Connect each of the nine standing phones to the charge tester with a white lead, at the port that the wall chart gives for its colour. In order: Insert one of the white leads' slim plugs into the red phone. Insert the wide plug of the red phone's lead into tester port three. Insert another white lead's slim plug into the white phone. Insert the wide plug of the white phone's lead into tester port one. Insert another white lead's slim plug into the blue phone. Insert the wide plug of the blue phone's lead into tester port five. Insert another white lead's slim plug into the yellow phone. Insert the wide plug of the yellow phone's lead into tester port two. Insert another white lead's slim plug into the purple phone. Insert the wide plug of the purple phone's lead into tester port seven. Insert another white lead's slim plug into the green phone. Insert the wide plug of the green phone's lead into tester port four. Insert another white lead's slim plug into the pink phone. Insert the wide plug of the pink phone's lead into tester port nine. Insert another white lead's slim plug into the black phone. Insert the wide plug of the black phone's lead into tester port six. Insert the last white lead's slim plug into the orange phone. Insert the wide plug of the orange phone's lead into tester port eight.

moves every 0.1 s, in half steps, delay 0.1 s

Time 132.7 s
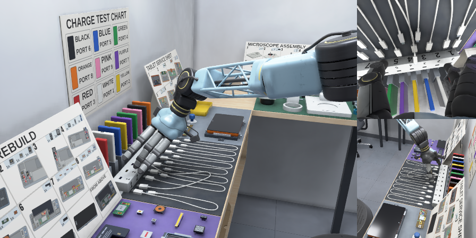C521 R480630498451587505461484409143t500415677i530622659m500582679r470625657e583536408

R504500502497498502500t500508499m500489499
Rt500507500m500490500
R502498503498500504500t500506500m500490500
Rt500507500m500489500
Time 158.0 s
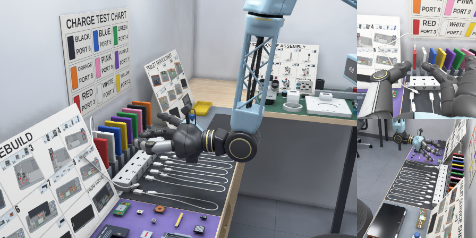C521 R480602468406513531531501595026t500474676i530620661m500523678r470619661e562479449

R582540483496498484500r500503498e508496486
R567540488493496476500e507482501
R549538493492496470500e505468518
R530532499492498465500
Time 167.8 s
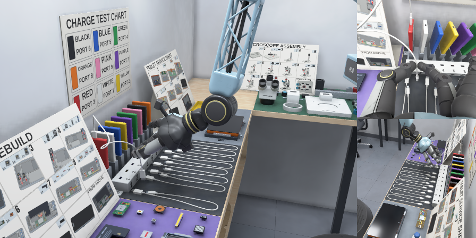C521 R473614475420556523527500596001t500488676i530624657m500512678r470624658e561465469

hold
R502504499500516500500
R502506496500534500500
R502508492501542502500
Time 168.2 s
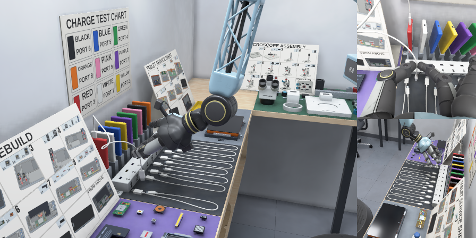C521 R473614475421556526531500595001t500488676i530625657m500512678r470624658e561465468

R503508494501542502500
R504510495500542500500
R503508494500542500500
R502510492502542499500
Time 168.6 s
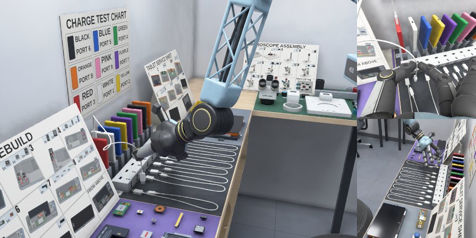C521 R474616475432556548558501581001t500488676i530625657m500512678r470624658e562470458

R502510495502540499500
R503512498500526500500
R500512500500510500500
R489512504
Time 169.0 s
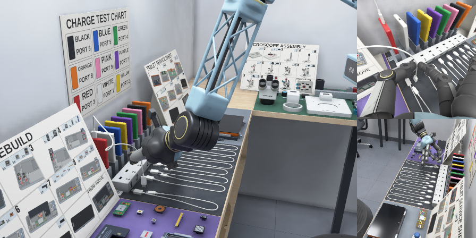C521 R475618474447556564577500564001t500488676i530625657m500512678r470624658e560477455

R476512507
R472514507
R472514507
R472516507
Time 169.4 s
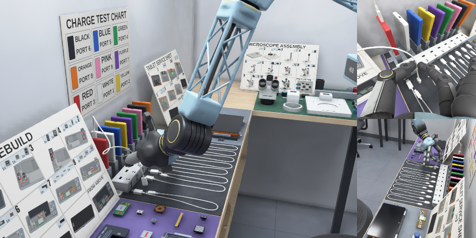C521 R471621475448556564578500563001t500488676i530625657m500512678r470624658e558481455

R470516508
R472518507
R474516508
R484510504
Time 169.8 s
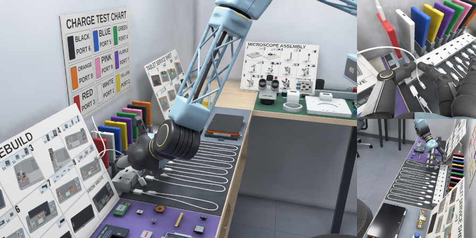C521 R464624476448556565578500563001t500488676i530625657m500512678r470624658e555487457

R495504503
hold
hold
hold
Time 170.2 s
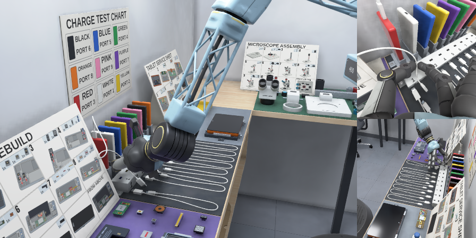C521 R462626477448556564578500563001t500488676i530625657m500512678r470624658e554489458

Rt500495500m500503500
Rt500490500m500508500
Rt500485500m500512499
R502498499m500511500
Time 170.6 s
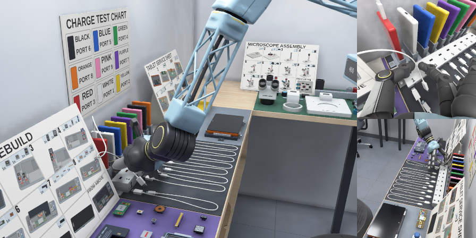C521 R462626477447556564577500563010t500483676i530625657m500516678r470624658e554489458

R511492487t500493500m500507500
R523486476500498500500m500503500
R535490480500484500500
R543500492500468500500
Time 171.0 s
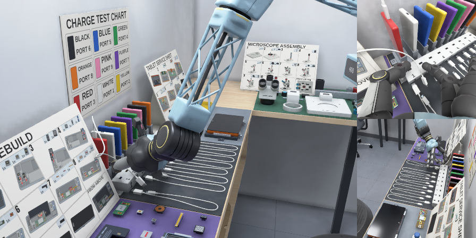C521 R465624473446556563576500565028t500473676i530625657m500524678r470624658e555487456

R548504500500460500500
R550506499499458498500
R548506500499460498500
R548504500500460500500
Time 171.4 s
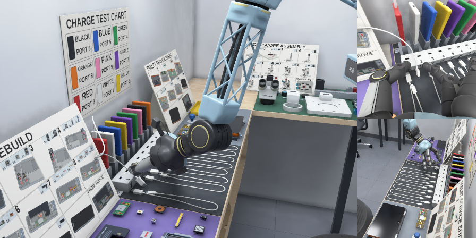C521 R475625473430556545554500584028t500473676i530625657m500525678r470624658e560478454

R548506500500460500500
R543506499500462500500
R525504500500476500500
R509502500
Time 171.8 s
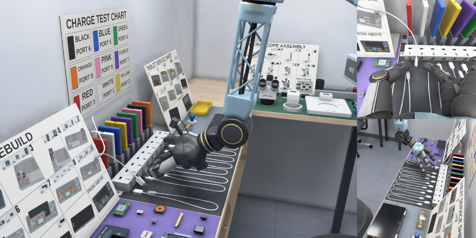C521 R485626472421556524529499596028t500473676i530625657m500525678r470624658e560474458

hold
hold
hold
hold
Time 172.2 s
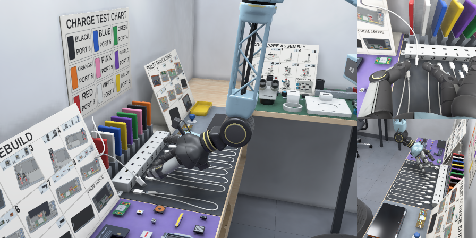C521 R485626472420556523527500596028t500473676i530625657m500525678r470624658e560474459

R488500500506510499500e509506467
R478500498515520498500e518516439
R474500491519526496500
R475500493520528495500
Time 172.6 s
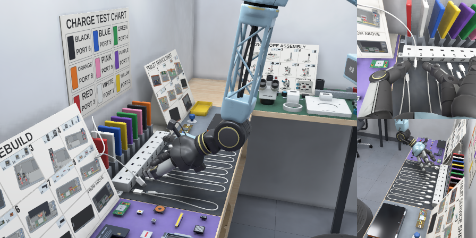C521 R482626472423555534536493593028t500473676i530625657m500525678r470624658e561475454

R475500493520526498500
R475500493520526498500
R474500494521528497500
R474502494520528495500
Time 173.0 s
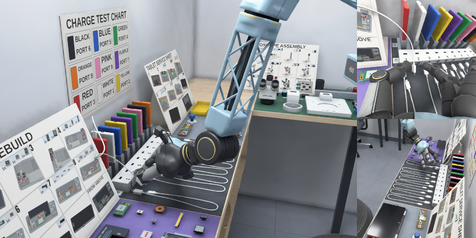C521 R477626472433550555553480582028t500473676i530625657m500525678r470624658e563482443

R476504495519526496500
R475502496520526498500
R474502499520526498500
R477504497517524497500
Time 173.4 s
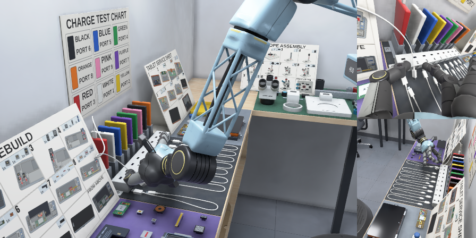C521 R472626471447542574567467566028t500473676i530625657m500525678r470624658e561494441

R487502498511514499500
hold
R500498500501500502500
hold
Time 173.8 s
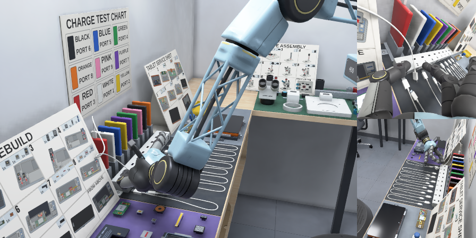C521 R470626471455538581572462558028t500473676i530625657m500525678r470624658e558504441

hold
R492498507500486500500
R485496511500470500500
R482496513500464500500
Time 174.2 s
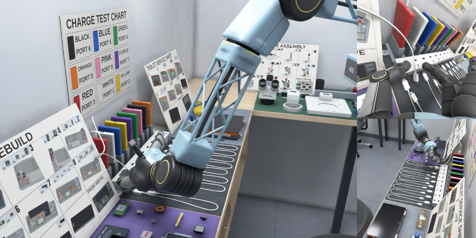C521 R468626472449537578568462563028t500473676i530625657m500525678r470624658e559503440

R482498513500466500500
R480506521500480500500e503492498
R477512524e494510506
R481512520e492512509
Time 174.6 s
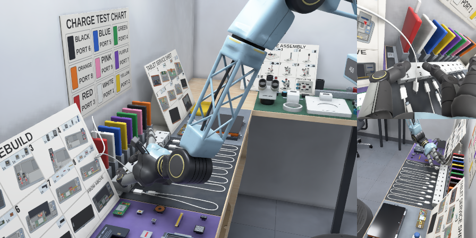C521 R464627475436537567555462574028t500473676i530625657m500525678r470624658e560498439

R489508513e495506507
hold
hold
hold
Rt500514500m500493501
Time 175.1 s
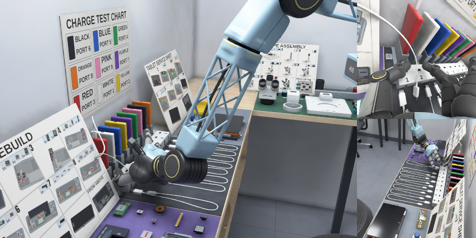C521 R461628477436537567555462574028t500473676i530625657m500525678r470624658e559500441

hold
Rt500514499m500492500
Rm500490499
Rm500490498
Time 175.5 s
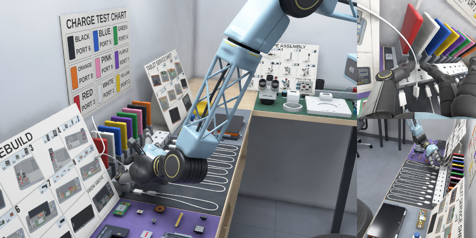C521 R461628477436537567555462574008t500486675i530625657m500517678r470624658e559500441

hold
hold
hold
hold
R506480503493494499500
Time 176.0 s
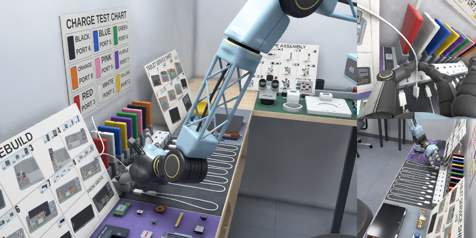C521 R461628477436537567555462574000t500488675i530625657m500512678r470624658e559500441

R513460507487490501500
R521452513484488500500
R526462518484488500500
R530468524484488500500
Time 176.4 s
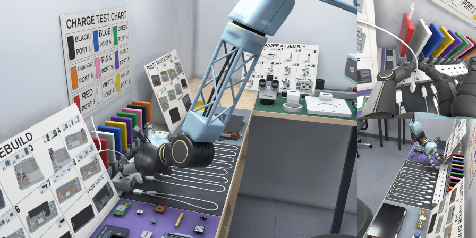C521 R464622478431542560551468580000t500488675i530625657m500512678r470624658e561489443

R535472529484488500500
R537478532484488500500
R535486533481488499500
R534492536479486500500
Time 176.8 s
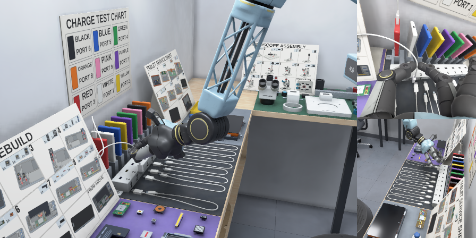C521 R471616483426548548543479588000t500488675i530625657m500512678r470624658e564475449

R535496538479484500500
R529504532477482499500
R521508525475482500500
R512506514482488501500e488488560
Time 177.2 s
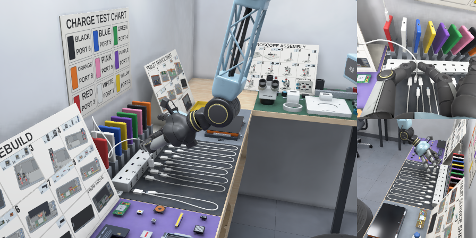C521 R478615490422554531533493594000t500488675i530625657m500512678r470624658e561466464

R505504504493494499500
hold
hold
hold
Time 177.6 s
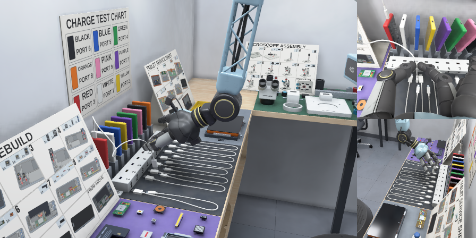C521 R479616491420556523527500596000t500488675i530625657m500512678r470624658e560465472

hold
hold
hold
hold
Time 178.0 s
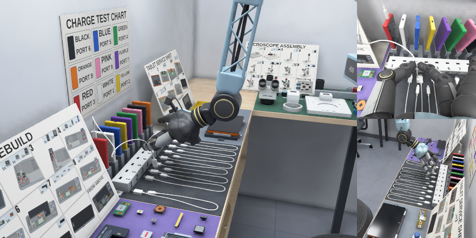C521 R479616492420556523527500596000t500488675i530625657m500512678r470624658e560465472

hold
hold
hold
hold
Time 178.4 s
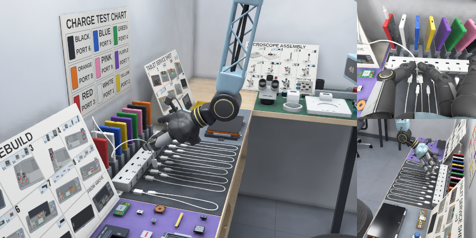C521 R479616492420556523527500596000t500488675i530625657m500512678r470624658e560465472

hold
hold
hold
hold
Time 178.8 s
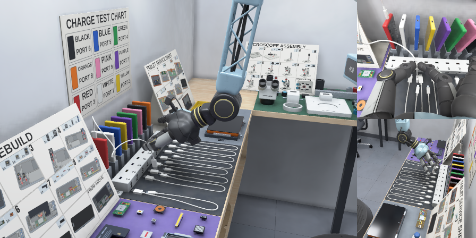C521 R479616492420556523527500596000t500488675i530625657m500512678r470624658e560465472

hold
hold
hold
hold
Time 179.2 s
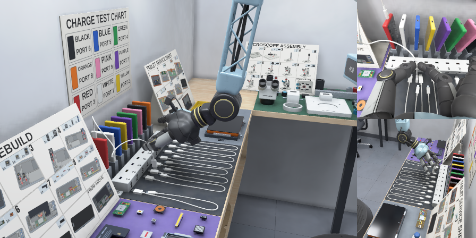C521 R479616492420556523527500596000t500488675i530625657m500512678r470624658e560465472

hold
R499498498500516500500
R495498496500530500500
R497500490500538500500
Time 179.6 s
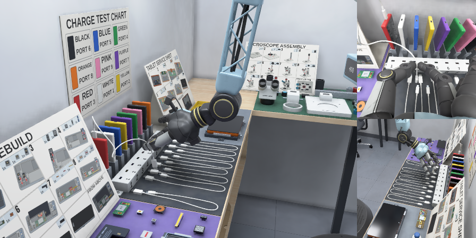C521 R479616492421556526531500595000t500488675i530625657m500512678r470624658e560465470

R496500493503540501500
R497500495502538499500
R496498493500538500500
R496498493500540500500
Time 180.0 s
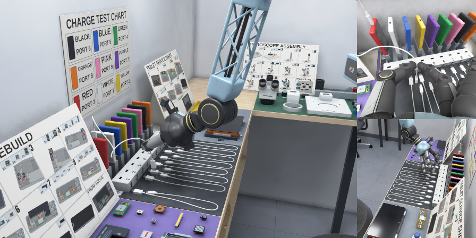C521 R478616491431556546556500583000t500488675i530625657m500512678r470624658e563468458

R496500493502540499500
R496502493502538499500
R497500495500536500500
R499500498500522500500
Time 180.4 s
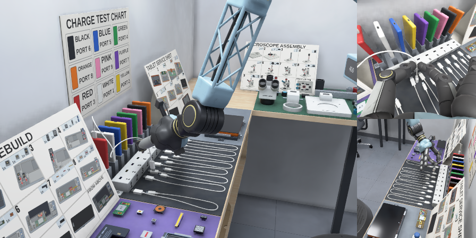C521 R478616490447556563576500564000t500488675i530625657m500512678r470624658e563472454

R500500500500508500500
R500500500
hold
hold
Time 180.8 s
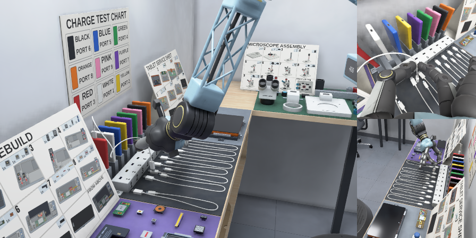C521 R478616490453556568583500556000t500488675i530625657m500512678r470624658e561474454

hold
hold
hold
hold
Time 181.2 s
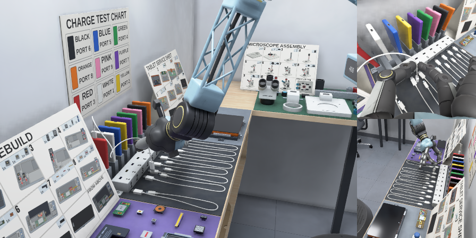C521 R478616490453556568583500556000t500488675i530625657m500512678r470624658e561474454

R500498500500498500500
R501500493500488500500
R502500483500476500500e518486479
R503500477500470500500
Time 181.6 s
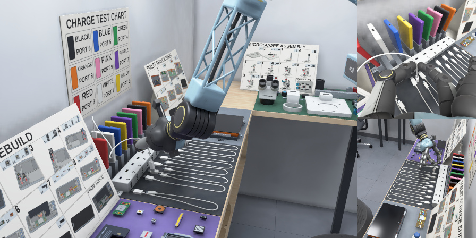C521 R478616489451556567580500559000t500488675i530625657m500512678r470624658e562474454

R503500477500468500500
R503502480500468500500
R503502480500468500500
R503500480500468500500
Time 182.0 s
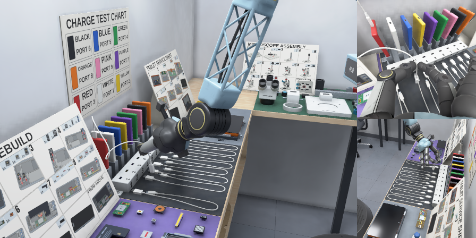C521 R478616484437556554565500576000t500488675i530625657m500512678r470624658e565471450

R503500480500470500500
R503502480500470500500
R502502478498468501500
R501500481497468499500
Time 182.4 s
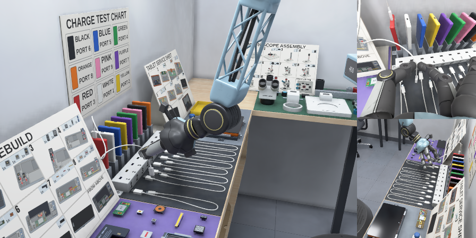C521 R478617479426556539546499589000t500488675i530625657m500512678r470624658e566469452

R502500483499470498500
R500500488500480500500
hold
R500500500
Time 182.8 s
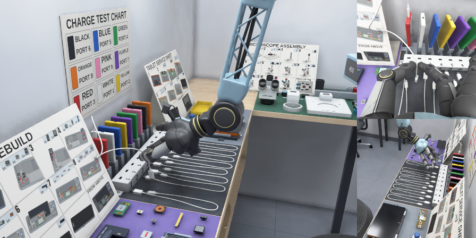C521 R478617475421556523527499596000t500488675i530625657m500512678r470624658e564467457

hold
hold
hold
hold
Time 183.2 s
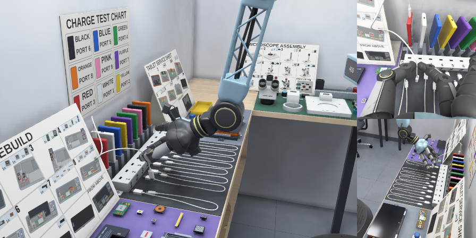C521 R478617475420556522527499596000t500488675i530625657m500512678r470624658e564467458

hold
hold
hold
hold
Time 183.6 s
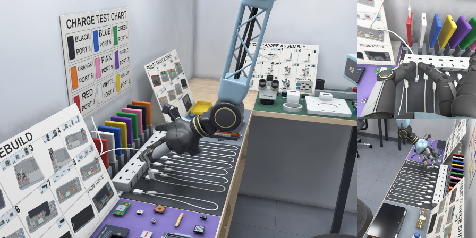C521 R478617475420556522527500596000t500488675i530625657m500512678r470624658e564467458

hold
hold
hold
hold
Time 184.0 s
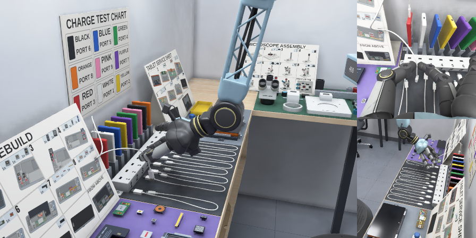C521 R478617475420556523527500596000t500488675i530625657m500512678r470624658e564467458

R508506498
R513512495
R516516491e500512484
R516516491
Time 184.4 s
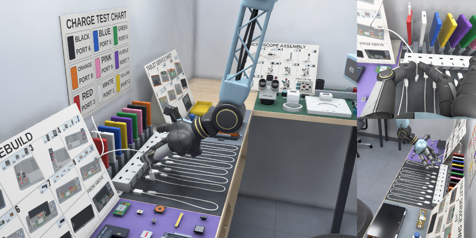C521 R480618475420556523527500596000t500488675i530625657m500512678r470624658e564468457

R510514494
R502512499
R491510505
R482508508
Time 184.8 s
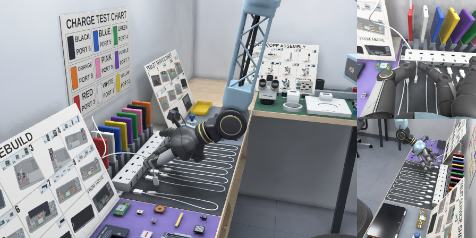C521 R482621474420556523527500596000t500488675i530625657m500512678r470624658e563470455

R477506508
R477506508
R478506510
R476506511
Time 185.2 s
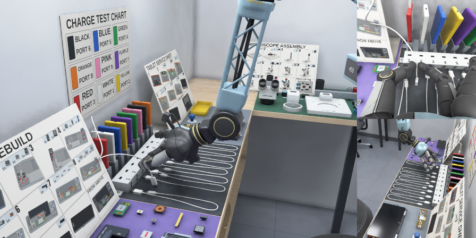C521 R477623475420556523527500596000t500488675i530625657m500512678r470624658e561472457

R478510510
R478514510
R477514508
R478514510
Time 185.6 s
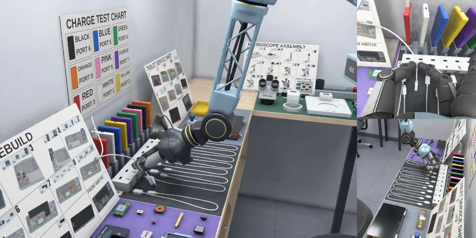C521 R472625477420556523527499596000t500488675i530625657m500512678r470624658e559475459

R478514510
R480514509
R487508505
hold
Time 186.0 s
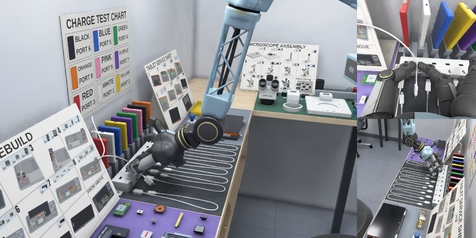C521 R467628479420556523527499596000t500488675i530625657m500512678r470624658e557479461

hold
hold
Rt500494501m500504501
Rt500489501m500509501
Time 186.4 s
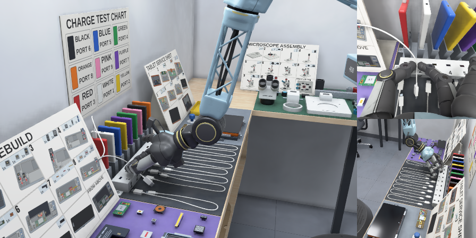C521 R467629479420556523527500596000t500488675i530625657m500512678r470624658e556480461

Rt500484500m500514500
R502498499t500488500m500511500
R518492495t500494500m500506500e508490491
R534484490m500501500e515476487
